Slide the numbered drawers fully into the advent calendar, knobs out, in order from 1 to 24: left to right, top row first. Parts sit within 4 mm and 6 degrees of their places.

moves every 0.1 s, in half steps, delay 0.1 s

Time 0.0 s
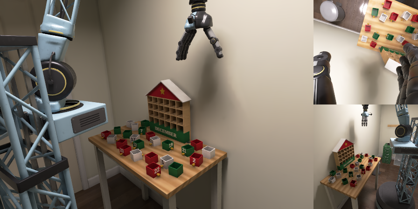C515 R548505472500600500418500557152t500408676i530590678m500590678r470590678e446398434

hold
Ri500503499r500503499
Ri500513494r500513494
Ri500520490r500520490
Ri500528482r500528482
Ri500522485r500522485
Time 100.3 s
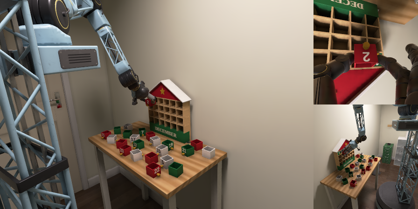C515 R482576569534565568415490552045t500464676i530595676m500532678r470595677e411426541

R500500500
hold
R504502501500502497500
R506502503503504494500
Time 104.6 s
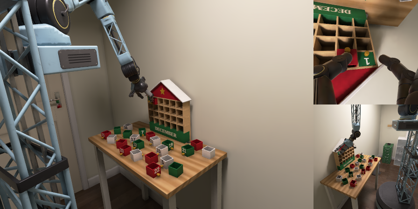C515 R479573581526578557422482560060t500457676i530625657m500541678r470625657e420411535

R525496520
R515498511
hold
hold
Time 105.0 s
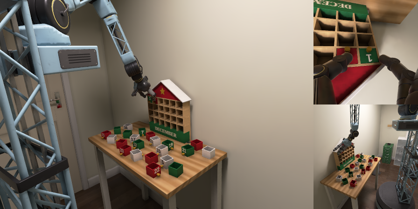C515 R481573583526578557422482560060t500457675i530625657m500541678r470625657e423411534

R504500504501498499500
hold
R499498499t500499501m500501500
R478498482t500498501
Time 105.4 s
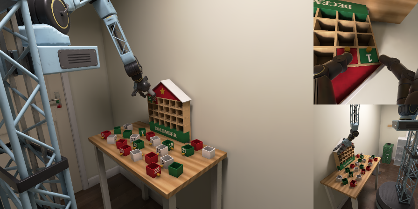C515 R481573583526578557422482560060t500457676i530625657m500541678r470625657e423411534

R459504459500496500500
R452516431496486499500
R461528412492476500500t500500499
R479542396487464499500e530528509
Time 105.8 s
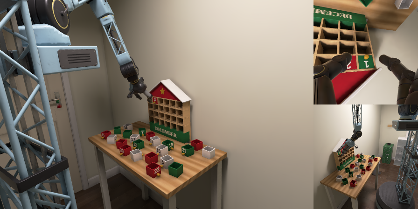C515 R473575571521579557417484553062t500456676i530625657m500541678r470625657e420411535

R491552389484456499500e544540511
R494556383482452499500e547552514
R494558380482452499500e546558515
R494560380481450496500e537566518
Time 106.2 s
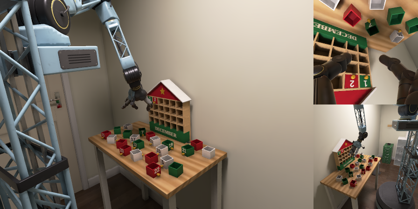C515 R470586548505586552404490526062t500456675i530624657m500541678r470625657e428421538

R494560380481450494500
R494560380483452492500
R494560380484452491500
R493560381484454491500
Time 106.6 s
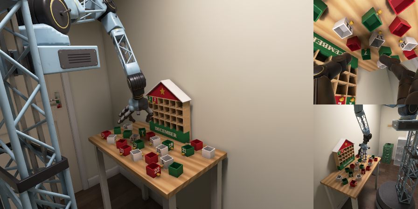C515 R469599523494591541400497492062t500456675i530624657m500541678r470625657e431438542

R491558383484454488500
R491558383485454486500
R490554390488456486500e469616512
R494544410491466489500e473602505
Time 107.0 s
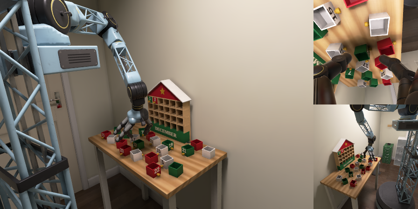C515 R467610499491595529408503460062t500456675i530624657m500541678r470625657e428461545

R495532435494476492500
R497516468
R500506489499496499500
hold
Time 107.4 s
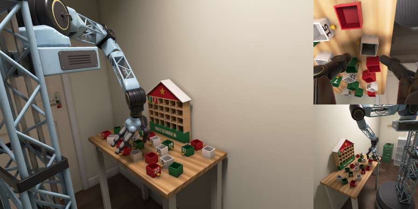C515 R466615490491596525414505450062t500456675i530624657m500541678r470625657e425471545

hold
R489514509499502499500
R481530518499504499500
R479540516
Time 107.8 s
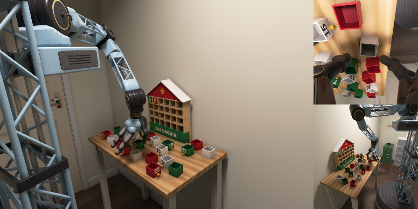C515 R464618492492597525413505451062t500456675i530624657m500541678r470625657e423472546

R486542512
R496542504
R499542501
R500540500
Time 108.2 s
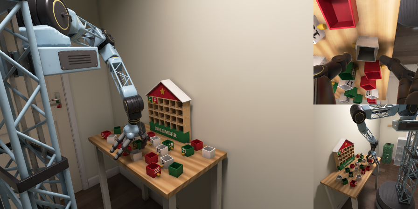C515 R463627493492597525413505451062t500456675i530624657m500541678r470625657e422479545

R500534500
R500522500
hold
hold
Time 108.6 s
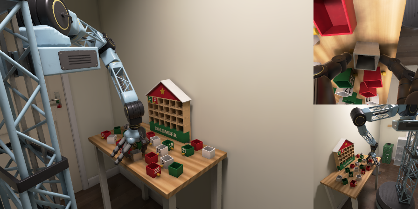C515 R463631494492597525413505451062t500456675i530624657m500541678r470625657e423483545

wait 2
Rt500501500m500499500
Rt500505500m500495500
Rt500508500
Rt500504500m500495500
Rt500504500m500495500
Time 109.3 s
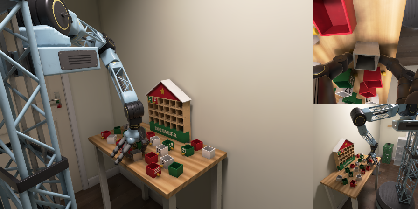C515 R463631493492597525413505451053t500461675i530624657m500537678r470625657e423483545

Rt500504500m500495500
Rt500502500i500499501r500498502
Rt500502500i500496503m500497499r500493506
Rt500503500i500495504m500495499
Ri500495504r500492506
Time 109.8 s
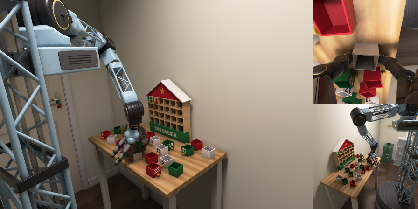C515 R463631493492597525413505451049t500462676i530622660m500535678r470621660e423483545

Ri500493506m500496499r500493505
Ri500492506r500494505
Ri500495504r500495503
R500494500t500504499i500499500m500494499r500496502
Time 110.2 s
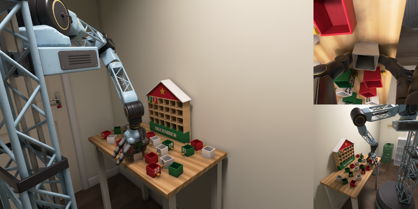C515 R463631493492597525413505451049t500463676i530614666m500535678r470614666e423483545

R500470500t500506499i500497502m500492498r500496503
R500442500i500494504m500491498r500492505
R500420503500502500500t500506499i500492505r500492505
R499414513500510500500i500492505r500493504
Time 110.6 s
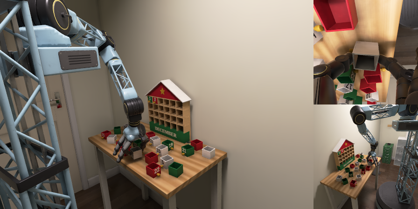C515 R462623493492597525413505451048t500463676i530610669m500534678r470607670e422474546

R495430550500530500500i500493504r500493503
R491454587500550500500i500493504r500494503
R487478614500566500500r500494503
R486492624500572500500
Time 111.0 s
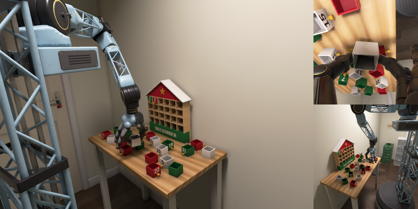C515 R461611505499597526403506475048t500463676i530601674m500534678r470599674e419451546

R484498627500576500500i500497501r500497501
R482498628500576500500
R484498627500574500500
R485500628500574500500i500497501
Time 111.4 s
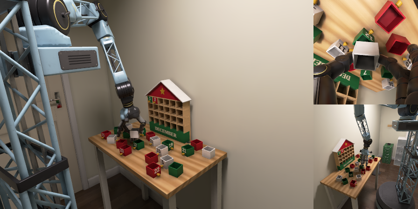C515 R459611531512596523404505528048t500463676i530597675m500534678r470595676e416436543

R486500626499574501500
R485500628500574500500
R486500626500574500500
R485500628500574500500
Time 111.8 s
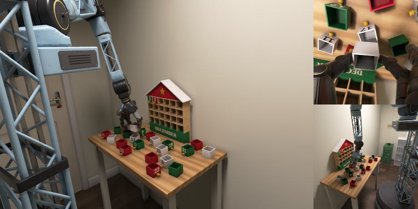C515 R456611557522596514432505573048t500463676i530595676m500534678r470595676e412433543

R485500628500574500500
R486504624500574500500
R486510618500568500500
R488520604500560500500
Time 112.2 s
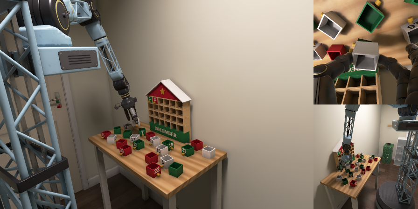C515 R454612583526597500480505598048t500463676i530595676m500534678r470595676e402443545

R493536575501544499500
R496550543501526499500
R499560516
R502560504
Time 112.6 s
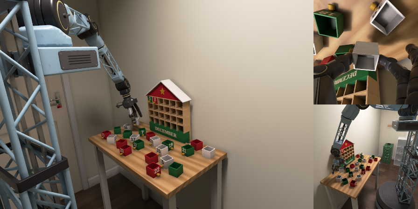C515 R452620597525596492508506600048t500463676i530595676m500534678r470595676e399460546

R503558500
R501550499501500501500
R500530497
R501510499
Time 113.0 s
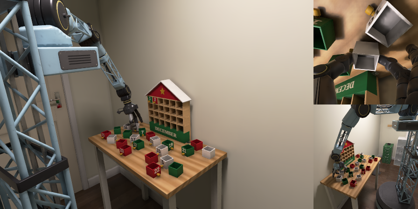C515 R452631597525597492508506600048t500463676i530595676m500534678r470595676e401469547

hold
hold
hold
hold
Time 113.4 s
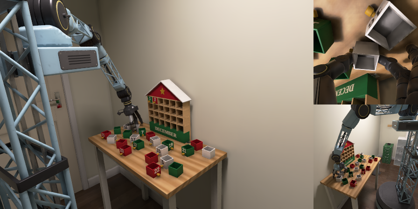C515 R452632597525597493508505600048t500463676i530595676m500534678r470595676e401469547

Rt500503499m500495499
Rt500501500m500499500
R500500500t500499500m500501500
Rt500499500
Rt500498500m500501500
Rm500501500
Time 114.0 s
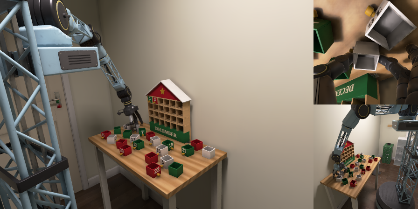C515 R452632597525597493508505600051t500462676i530595676m500536678r470595676e401469547

Rt500494500i500502499m500505500r500502499
Rt500495500i500515492r500514493
Ri500517491r500520489
Ri500516490r500517490
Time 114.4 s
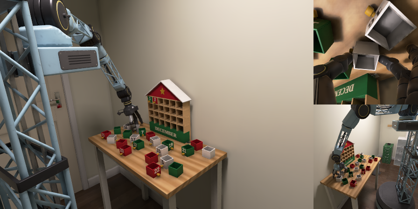C515 R452632597525597493508505600059t500458676i530602672m500540678r470602673e401469547

Ri500515489r500515489
Ri500513490r500512491
Ri500509493r500509493
Ri500506496r500505496
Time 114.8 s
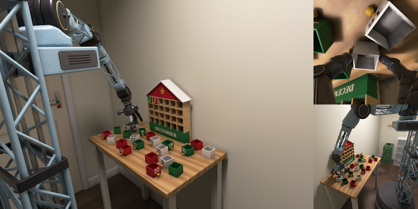C515 R452632597525597493508505600061t500457676i530621660m500541678r470622659e401469547

hold
R500484500t500501500
R500458500r500502498
R500436500500492497500
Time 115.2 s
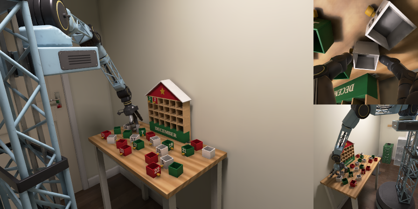C515 R452630597525597493508505600061t500457676i530625657m500541678r470623658e401465547

R498430496503480494500
R498444490504462490500
R498464487505446486500
R498484485505436483500
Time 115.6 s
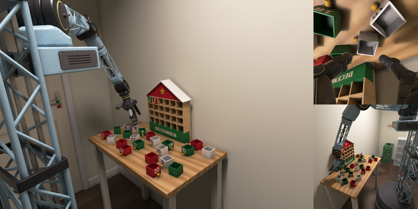C515 R452617596530595501489503599060t500457676i530625657m500541678r470623659e395452546

R499494483508432483500
R501498484511432485500
R502498483515432487500
R502498483517432488500
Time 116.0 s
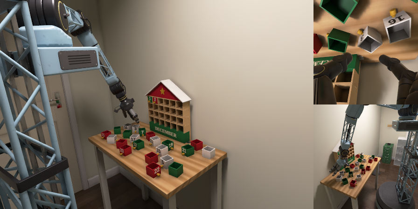C515 R452616594535591523444501583060t500457676i530625657m500541678r470623659e388449544

R501498482517434491500
R504498484518434492500e507518504
R506498484518432495500e519528506
R508498483520432496500e536536509
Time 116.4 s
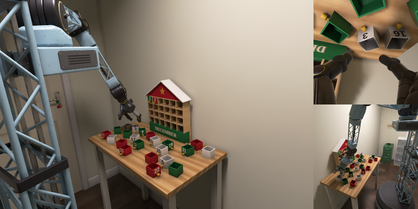C515 R452615591523585548412498547060t500458676i530624657m500541678r470623659e388452545

R506500484520434499500e546542510
R508498488517442502500e547542508
R507500490513454504500e541540508
R505502491509470503500e533526506
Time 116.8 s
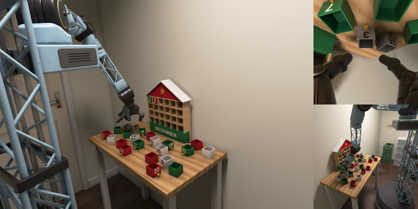C515 R452614588499578562400496504060t500458676i530624657m500541678r470623659e396460546

hold
hold
hold
hold
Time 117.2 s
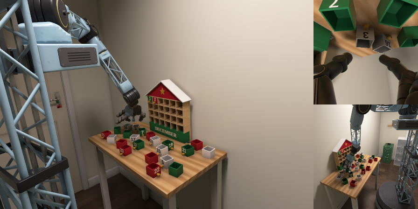C515 R452614588493577564400495495060t500458676i530624657m500541678r470623659e398461546

R500516511
R500532524501502501500
R498542523
R499540516500502500500
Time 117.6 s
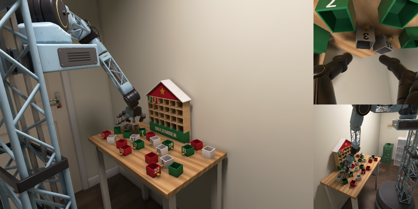C515 R452618591493576564400494496060t500458676i530624657m500541678r470623659e400466547

R499542504
R500540500
R501540499
R501536499
